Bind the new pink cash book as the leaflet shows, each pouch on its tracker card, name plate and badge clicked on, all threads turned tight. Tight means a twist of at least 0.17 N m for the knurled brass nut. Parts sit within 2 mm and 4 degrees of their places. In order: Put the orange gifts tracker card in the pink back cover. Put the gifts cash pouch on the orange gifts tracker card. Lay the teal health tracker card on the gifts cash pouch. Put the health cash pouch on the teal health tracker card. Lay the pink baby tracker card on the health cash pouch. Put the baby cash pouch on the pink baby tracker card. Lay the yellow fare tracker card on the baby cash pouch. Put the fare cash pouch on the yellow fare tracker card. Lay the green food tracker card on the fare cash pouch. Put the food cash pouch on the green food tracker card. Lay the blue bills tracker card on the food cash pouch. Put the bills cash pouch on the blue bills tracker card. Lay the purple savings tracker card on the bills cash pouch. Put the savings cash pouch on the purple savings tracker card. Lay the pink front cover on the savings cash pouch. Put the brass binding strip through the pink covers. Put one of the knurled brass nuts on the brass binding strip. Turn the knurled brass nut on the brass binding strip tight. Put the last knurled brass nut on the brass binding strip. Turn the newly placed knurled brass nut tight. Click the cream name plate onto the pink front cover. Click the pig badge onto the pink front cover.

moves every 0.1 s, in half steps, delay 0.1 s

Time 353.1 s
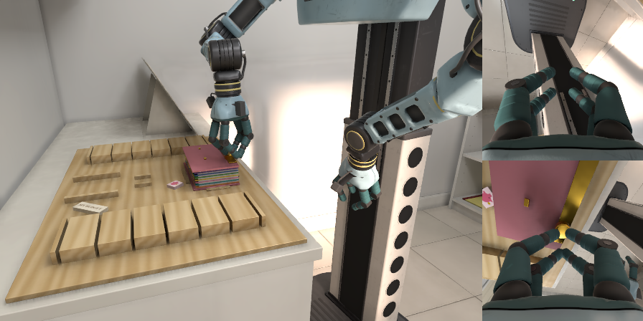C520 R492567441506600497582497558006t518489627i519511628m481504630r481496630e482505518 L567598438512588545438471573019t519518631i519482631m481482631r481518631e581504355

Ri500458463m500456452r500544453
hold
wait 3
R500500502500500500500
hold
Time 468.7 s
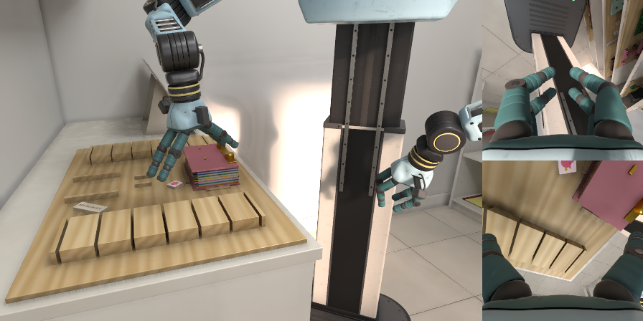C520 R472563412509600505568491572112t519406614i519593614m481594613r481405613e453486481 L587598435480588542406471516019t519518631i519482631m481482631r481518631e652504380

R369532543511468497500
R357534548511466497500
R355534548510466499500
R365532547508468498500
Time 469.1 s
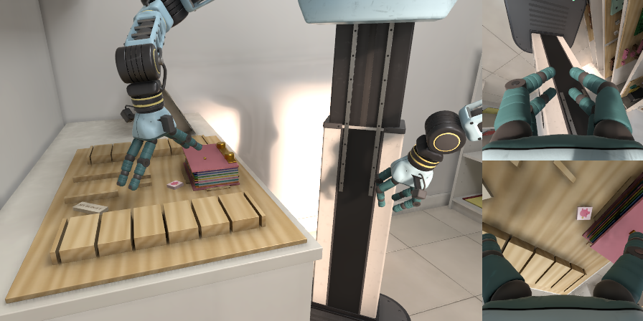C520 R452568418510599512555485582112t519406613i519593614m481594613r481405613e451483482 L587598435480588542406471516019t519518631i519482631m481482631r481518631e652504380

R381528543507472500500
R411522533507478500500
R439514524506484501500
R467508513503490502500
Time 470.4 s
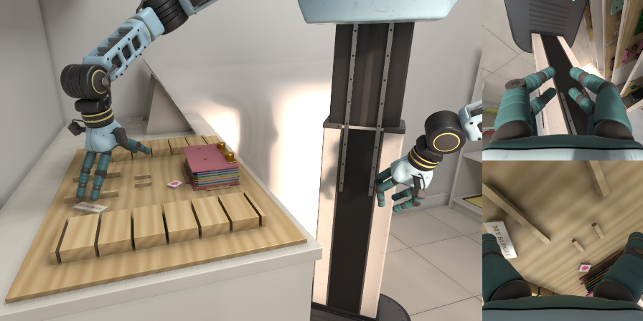C520 R427576427508598519537479591112t519406613i519593614m481594613r481405613e452486478 L587598435480588542406471516019t519518631i519482631m481482631r481518631e652504380

R503512499
R502512501
R502510501
R502510501
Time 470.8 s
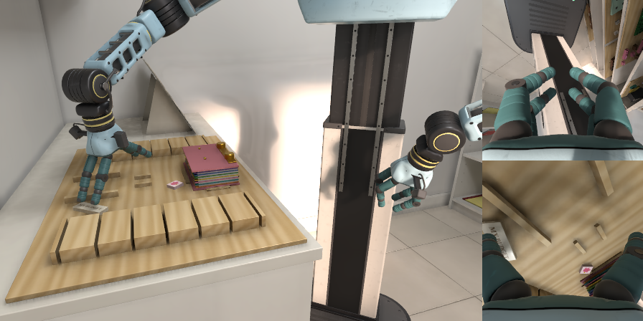C520 R427578427508598519537479591112t519406613i519593614m481594613r481405613e453488477 L587598435480588542406471516019t519518631i519482631m481482631r481518631e652504380

R502510501
R502512501
R503512502
hold
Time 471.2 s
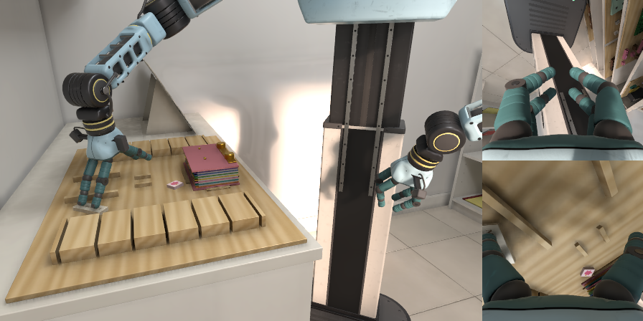C520 R427580427508598519537479591112t519406613i519593614m481594613r481405613e453489476 L587598435480588542406471516019t519518631i519482631m481482631r481518631e652504380

R502498501t500499499
R502496501
Rr500501500
Rt500499499
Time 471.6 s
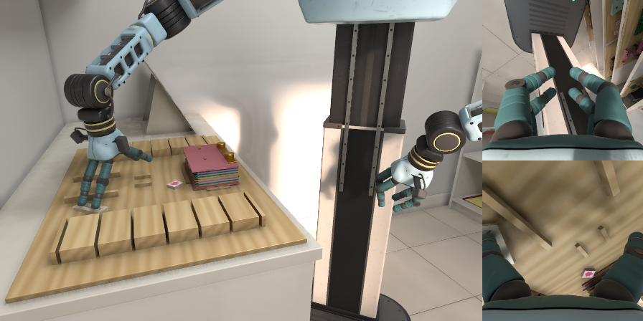C520 R427580427507598519537480591112t519406613i519593614m481594613r481405613e453489476 L587598435480588542406471516019t519518631i519482631m481482631r481518631e652504380

hold
hold
hold
Rr500498497
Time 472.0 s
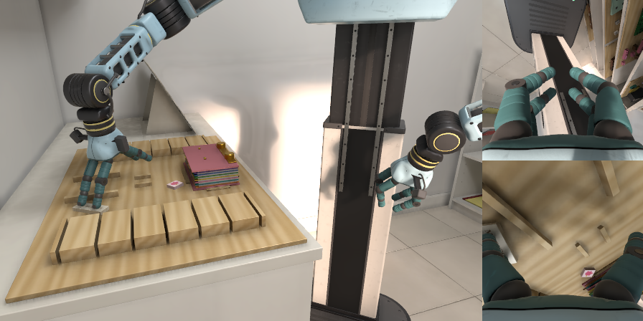C520 R427580427508598519537480591112t519406613i519593614m481594613r481408615e453488476 L587598435480588542406471516019t519518631i519482631m481482631r481518631e652504380

R501502503r500497497
Rr500496496
R502504504r500494495
Rr500495495
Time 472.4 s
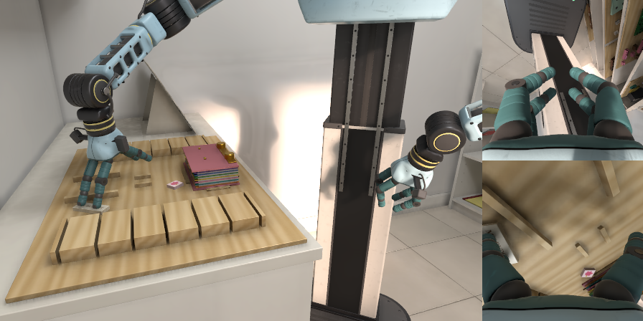C520 R427580427508598519537480591112t519406613i519593614m481594613r481407614e453488476 L587598435480588542406471516019t519518631i519482631m481482631r481518631e652504380

Rr500495495
R501502498
R495502492
R489502484
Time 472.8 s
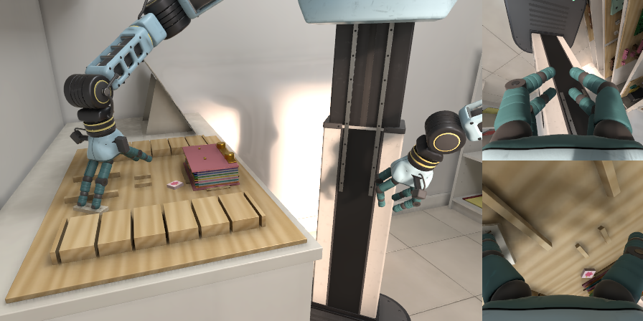C520 R427580427507598518537480591112t519406613i519593614m481594613r481406613e453489476 L587598435480588542406471516019t519518631i519482631m481482631r481518631e652504380

R480504474
R477504468
R474504466
R476504467
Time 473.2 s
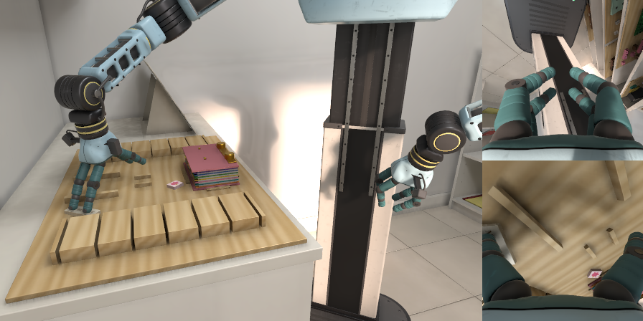C520 R423580422507598518537481591112t519406613i519593614m481594613r481406613e454492470 L587598435480588542406471516019t519518631i519482631m481482631r481518631e652504380

R479504469
R483504474
hold
R495502492
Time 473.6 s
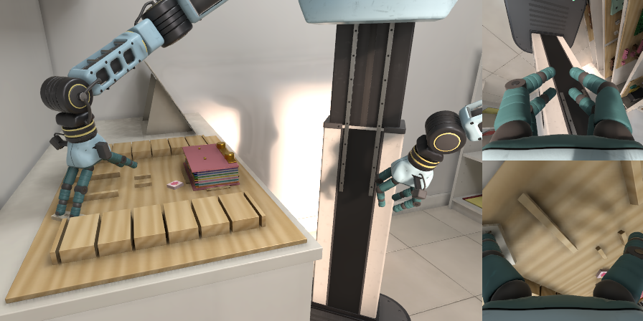C520 R420580418507598518537481591112t519406613i519593614m481594613r481405613e455493465 L587598435480588542406471516019t519518631i519482631m481482631r481518631e652504380

hold
hold
hold
R500490500500500500500
R498478496
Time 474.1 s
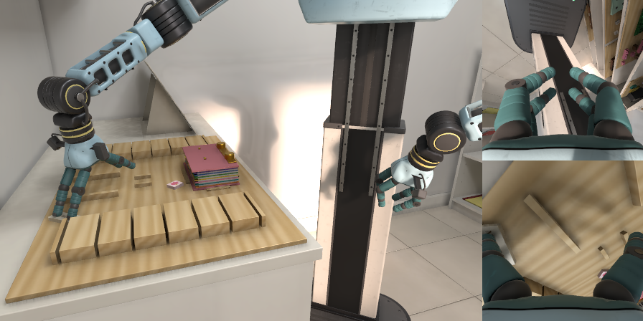C520 R419580417507598518537481591112t519406613i519593614m481594613r481405613e455493464 L587598435480588542406471516019t519518631i519482631m481482631r481518631e652504380

R489456479497500501500
R478434459493500503500r500499499
R468414437487500506500
R462402424481500508500r500499500
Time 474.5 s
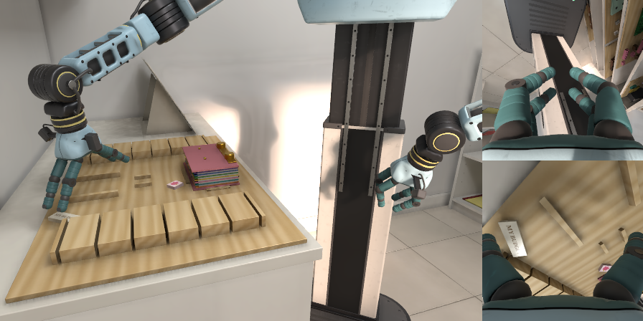C520 R416571411505599514537485592112t519406613i519593614m481594613r481406613e453490463 L587598435480588542406471516019t519518631i519482631m481482631r481518631e652504380

R460402423481500508500
R462412431481502508500
R472432449485502505500r500501501
R483454466490500506500
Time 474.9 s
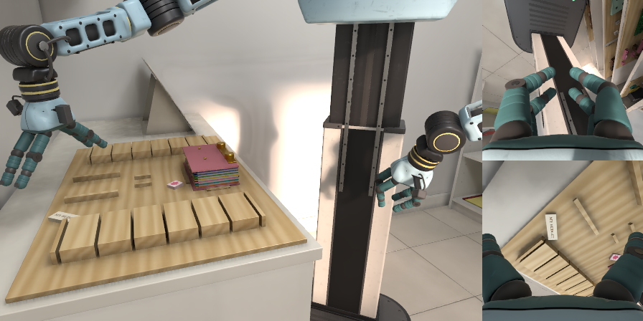C520 R410558400502600505538495593112t519406613i519593614m481594613r481405612e452487459 L587598434480588542406471516019t519518631i519482631m481482631r481518631e652504380

R491474483
hold
hold
hold
